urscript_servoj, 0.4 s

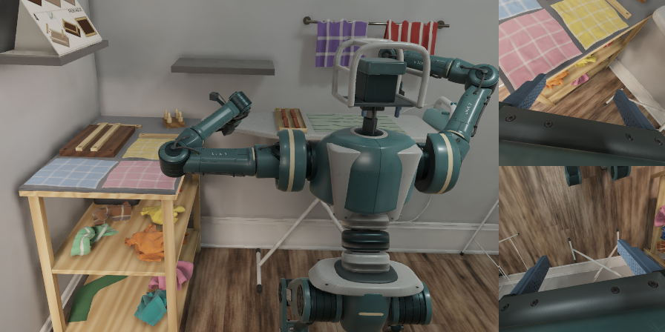R joints 143 35 -111 97 -47 97 -123, 388 -150 251, 0 0 -100, 0 100 0, 110. L joints 103 95 -74 137 -115 101 72, 361 453 166, 53 46 -71, 65 -76 -1, 110. Torso joints 244. Base. Camera -1097 367 660, 92 -3 -39, -2 -100 3
servoj([2.5042, 0.6027, -1.9451, 1.6920, -0.8124, 1.6952, -2.1512]) # right
rq_move(0) # right
servoj([1.8042, 1.6660, -1.2973, 2.3830, -2.0050, 1.7697, 1.2524]) # left
rq_move(0) # left
set_torso([0.244])
set_base([0.000, 0.000, 0.0000])

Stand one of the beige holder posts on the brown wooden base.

servoj([2.5058, 0.6045, -1.9448, 1.6946, -0.8122, 1.6954, -2.1502]) # right
servoj([1.8056, 1.6673, -1.2958, 2.3858, -2.0039, 1.7709, 1.2528]) # left
set_base([0.083, 0.023, -0.0620])
